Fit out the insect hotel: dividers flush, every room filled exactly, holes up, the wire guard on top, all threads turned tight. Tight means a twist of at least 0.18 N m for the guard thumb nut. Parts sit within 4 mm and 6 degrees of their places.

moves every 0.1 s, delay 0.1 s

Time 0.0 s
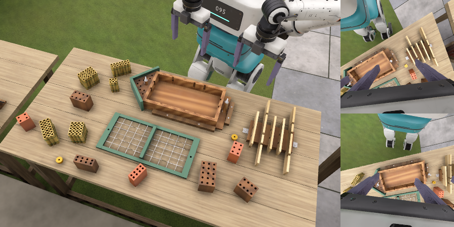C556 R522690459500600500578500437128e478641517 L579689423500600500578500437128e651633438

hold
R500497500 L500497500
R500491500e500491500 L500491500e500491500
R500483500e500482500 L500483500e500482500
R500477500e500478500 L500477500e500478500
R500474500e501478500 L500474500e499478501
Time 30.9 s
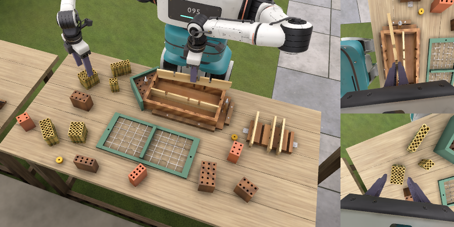C556 R409731463500600500570500428074e401666537 L526722442501600499473500404007e588636408

L493529503
L497523501
L499513501500500500500
L500504500
hold
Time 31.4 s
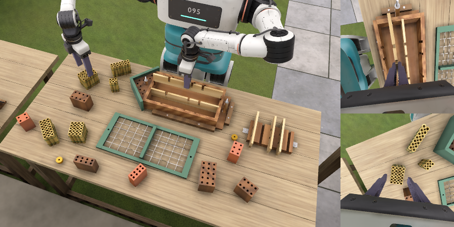C556 R410731463500600500570500428074e401666537 L523733443500600500469500405007e584642407

hold
L500500500
L500502499
L501503498
L501504498
L500504499
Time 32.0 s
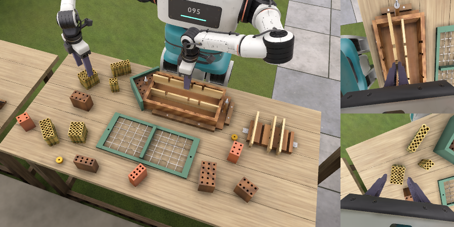C556 R409731463500600500570500428074e401666537 L523734443500600500470500405007e584642406

hold
L499501501
L498500501
L498500501
L499501500
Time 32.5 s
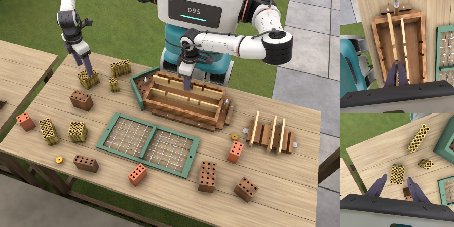C556 R409731463500600500570500428074e401666537 L522735443500600500470500405007e583643406

hold
L500503500
L501504500
L501505500
L501506500
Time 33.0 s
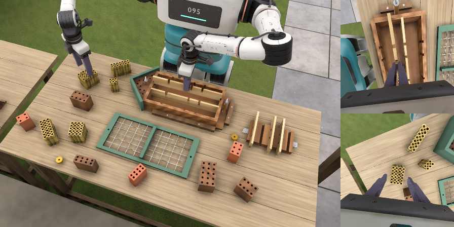C556 R409731463500600500570500428074e401666537 L523737443500600500470500405007e583644406

L500506500
L500505500
L500505500
L500504500
L500503500
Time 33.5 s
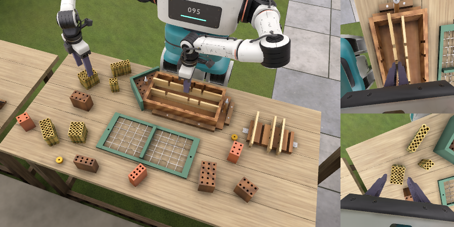C556 R409731463500600500570500428074e401666537 L523740443500600500470500405007e582646406

hold
L500501501
L501502502
L501502503
hold
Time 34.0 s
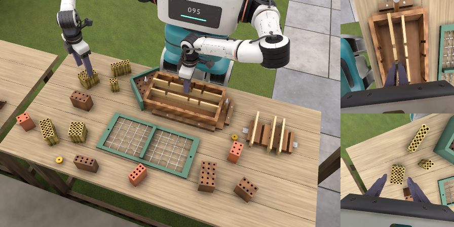C556 R410731463500600500570500428074e401666537 L523740443500600499470499405007e582646406

L501502503
hold
L501501501
L499501500
L499501499
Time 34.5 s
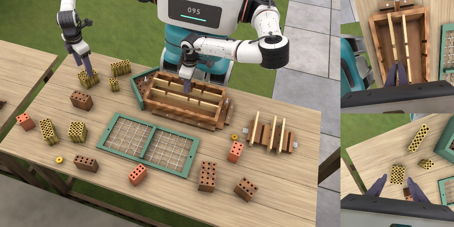C556 R409731463500600500570500428074e401666537 L523741444500600500469500405007e582646406

L499501499
hold
L501500499
L502500499
L502501499
hold
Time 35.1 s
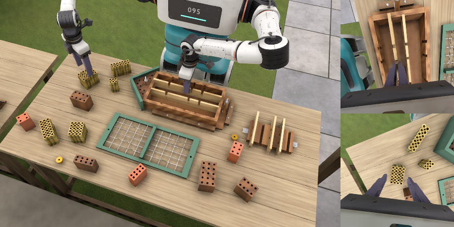C556 R409731463500600500570500428074e401666537 L523741443500600500469500405007e582646405

L501502500
L500504500
L500505500
L500505500
L500506500
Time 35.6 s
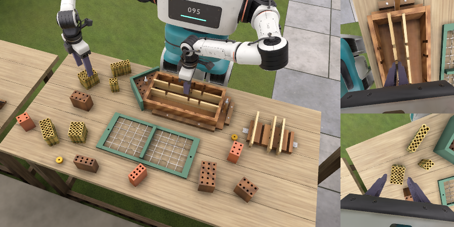C556 R410731463500600500570500428074e401666537 L523743443500600500469500405007e581648405

L500506500
L500505500e497500501
L500505500
L500504500500500500514
hold
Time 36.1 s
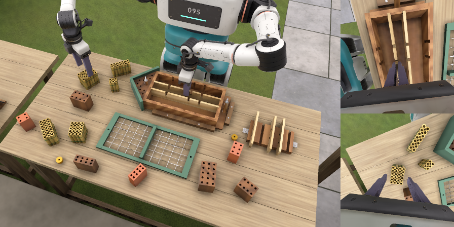C556 R409731463500600500570500428074e401666537 L523746443500600500470500405007e580649405

hold
hold
hold
hold
L500490500
L501478499
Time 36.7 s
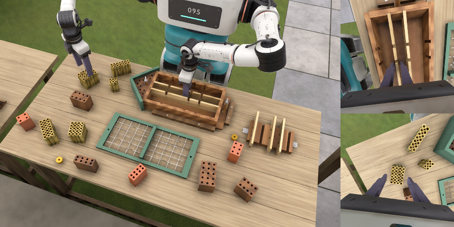C556 R409731463500600500570500428074e401666537 L523746443500600500470500405021e581648405

L503465498500502500500
L508457495500506500500
L520459486500514500500
L533467476500522499500e554488505
L542481470500527499500
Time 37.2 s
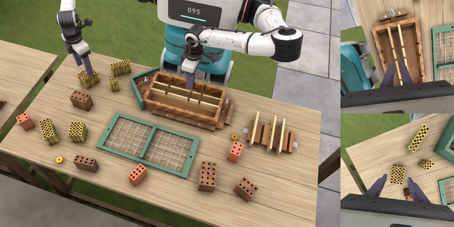C556 R409731463500600500570500428074e401666537 L529726439499600500455500411021e599639408

L545494469500530500500
L547500468500531499500
L547501467499531499500e557516519
L546501468499531499500e554514524
L546500468500531499500
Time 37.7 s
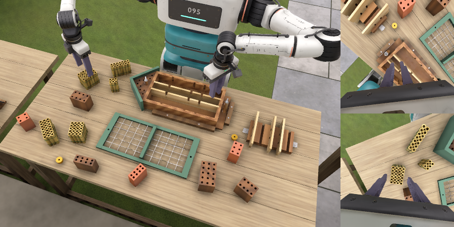C556 R410731463500600500570500428074e401666537 L555723421499600500414499450021e633647418

L547500467500531499500
L547501467499531499500
L546502467499531499500
L545504468499531499500
L538515473499526499500
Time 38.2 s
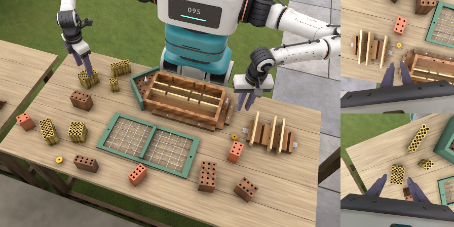C556 R410731463500600500570500428074e401666537 L581723404499600501400499507021e652657433

L528527480499519499500
L515528488499510499500
L505522495
L501512499500501500500
L500504500
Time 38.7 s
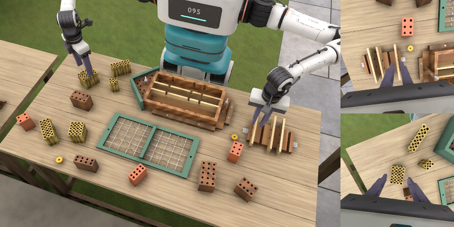C556 R409731463500600500570500428074e401666537 L591735397500600500405500530021e655662437

hold
hold
L500507500e498496499
L500515500e500499499
L500519500
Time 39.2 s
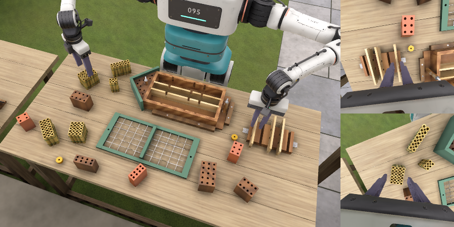C556 R409731463500600500570500428074e401666537 L591738397500600500405500531021e654661436

L500520501
L500518500
L500515500499500500479
L500509500
L500503500
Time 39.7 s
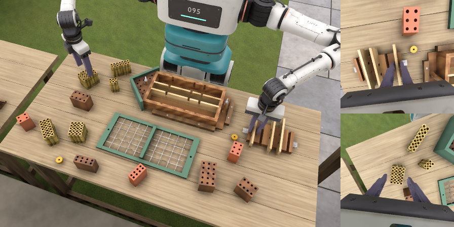C556 R410731463500600500570500428074e401665537 L591747397500600500405500531009e654663435

hold
hold
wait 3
L500489500
L500476500
L500462500
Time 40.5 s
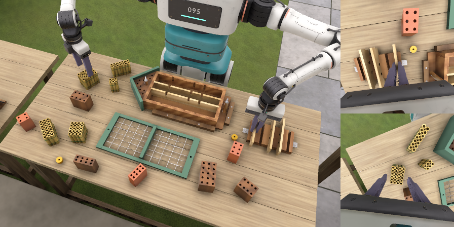C556 R410731463500600500570500428074e401665537 L591742397499600499405500531007e655662436

L498451501500498499500
L491446505501491499500
L483449509501484500500e490482490
L476467513500476500500e487482487
L471485517500470500500e485484485
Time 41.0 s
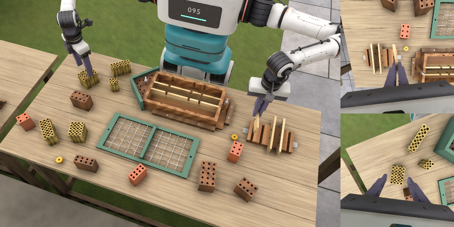C556 R409731463500600500570500428074e401666537 L584717400500600499400500507007e652655434

L468496518501468500500
L468500517501467500500
L468500517500467501500
L468500517500468501500
L468501518500468501500
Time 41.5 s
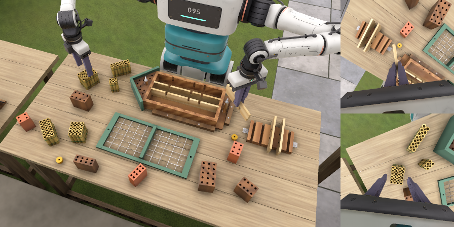C556 R410731463500600500570500428074e401666537 L566716410501600499415500448007e640648423

L468500518501467501500e472485484
L468500517501467501500e470482486
L469500517500467500500e468485486
L469500517500467500500e467488487
L468500517500467501500e466486490
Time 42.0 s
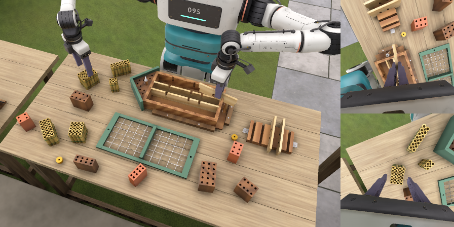C556 R410731463500600500570501428074e401666537 L549716420501600500462500408007e622640414

L468500518500467501500e465485492
L469499518500468501500e464485495
L468499517500468501500e464486497
L468500517501467501500e463487499
L468500517501467501500e463487501
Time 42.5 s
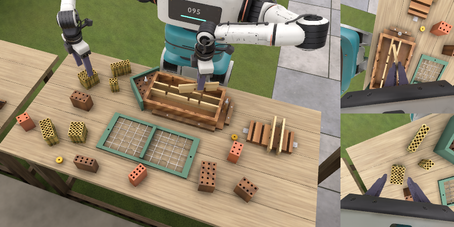C556 R410731463500600500570500428074e401666537 L531716429501600500524500403007e601631412

L469500517500467500500e463487504
L469500517500468500500e463488507
L468500518500468501500e464489509
L468500518500467501500e465489510
L470502517500468501500e466491512
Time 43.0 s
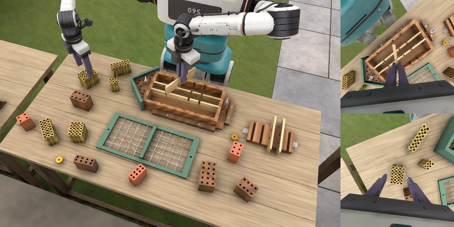C556 R410731463500600500570500428074e401666537 L513716439501600500576499436007e579624416

L473509515501472501500e469495511
L477518512501477501500
L485526508500485501500
L492530504500491500500
L497528502
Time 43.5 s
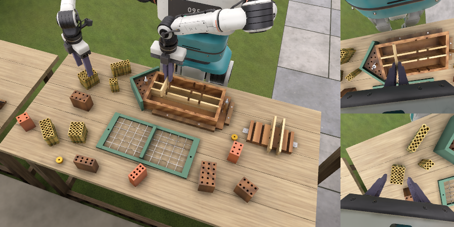C556 R409731463500600500570500428074e401666537 L502727445501600501595500468007e564626419

L499523500500499501500
L500513500
hold
hold
hold
L500500500
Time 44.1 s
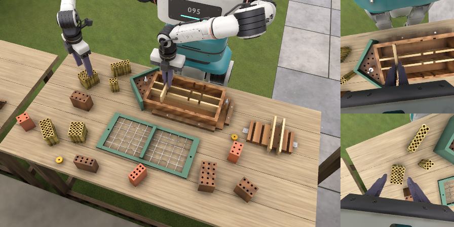C556 R409731463500600500570500428074e401666537 L502733445500600501595500469007e562629418

L500502500
L499504500
L499504500
L499504500
hold
L500501501
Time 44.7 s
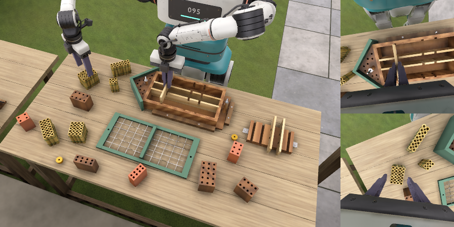C556 R410731463500600500570500428074e401666537 L501735445500600501595500469007e561630418

L501501502
hold
hold
L500501500
L499501500
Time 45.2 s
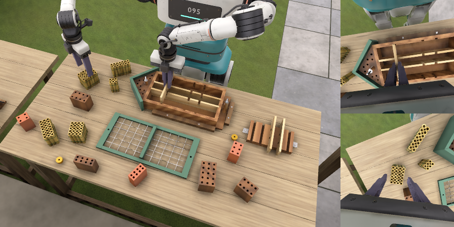C556 R410731463500600500570500428074e401666537 L502736445500600500595500469007e561630418

L499502499
L500503499e497499503
L500505500
L500505500
L500505500
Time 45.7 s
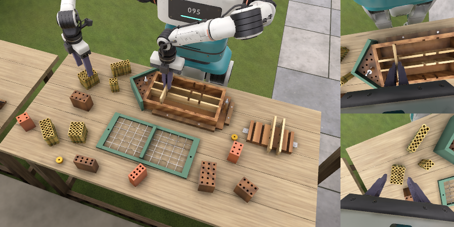C556 R409731463500600500570500428074e401666537 L501738445500600501595500469007e560630419

L500505500
L500506500
L500506500
L500505500
hold
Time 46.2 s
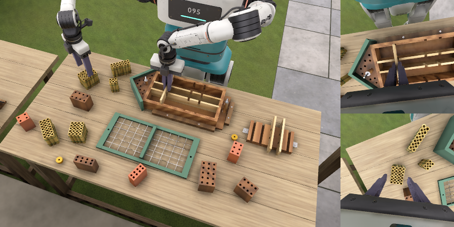C556 R410731463500600500570500428074e401666537 L501740445500600501595501469007e559631418

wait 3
L501502499499500499500
hold
L502501499
hold
L503502499
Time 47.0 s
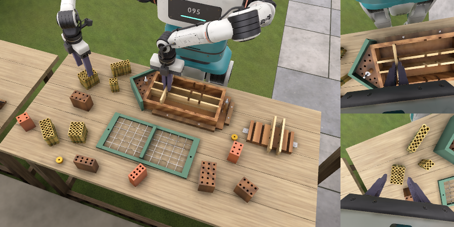C556 R409731463500600500570500428074e401666537 L502740445500600500595500469007e559631418

hold
L503501499
hold
L502501499
L502502499
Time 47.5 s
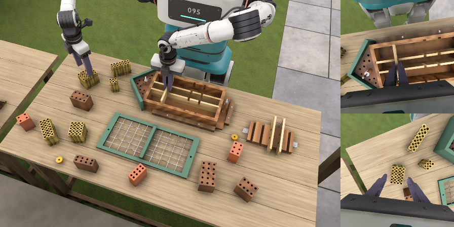C556 R409731463500600500570500428074e401666537 L502740445500600500595500469007e559631418

L501502499
L500502500
hold
hold
hold
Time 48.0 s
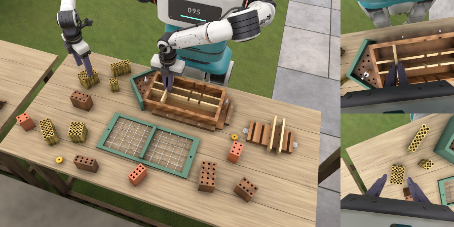C556 R410731463500600500570500428074e401666537 L502741445501600500595499469007e558632419

L500501500
L500502501501500501500
hold
L500501501
L499501500
L499501498
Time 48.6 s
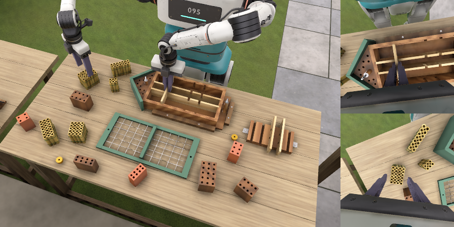C556 R410731463500600500570500428074e401666537 L502742445500600501595500469007e558632418

L499501498
L500501499
L500502499
L500504500
L500506500
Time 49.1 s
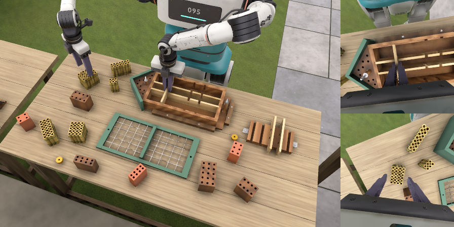C556 R410731463500600500570500428074e401666537 L502743445500600501595500469007e558633418

L500506500
L500505500
L500505500
L500506500500500500514
hold
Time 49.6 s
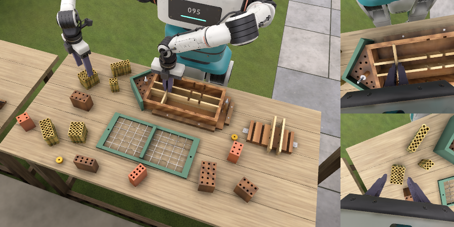C556 R410731463500600500570500428074e401666537 L502746445500600501595500469007e557635418

hold
hold
hold
hold
hold
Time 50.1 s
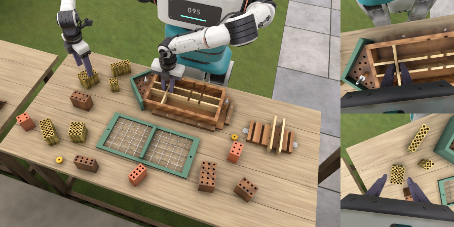C556 R409731463500600500570500428074e401666537 L502746445500600501595500469021e557635418

hold
hold
L500490500
L501478499
L506466496e518481501
L513459494e528476500
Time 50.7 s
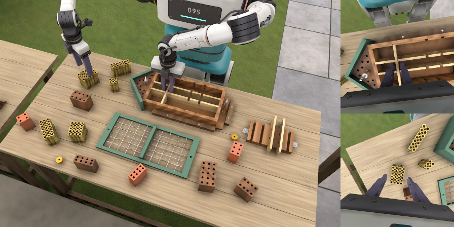C556 R409731463500600500570500428074e401666537 L502740444500600501595501469021e561630418

L528464487e542479496
L543474479e554485493
L551486475e559493493
L553496474e560499494
L554500474e560503498
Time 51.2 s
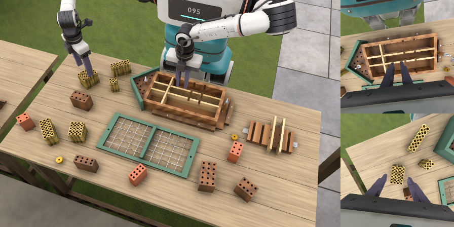C556 R410731463500600500570500428074e401666537 L523725435499600501595501469021e591623415

L555501474e561506503
L555501473e562510508
L554501473e563516512
L554501474e564529514
L555501473e564540518
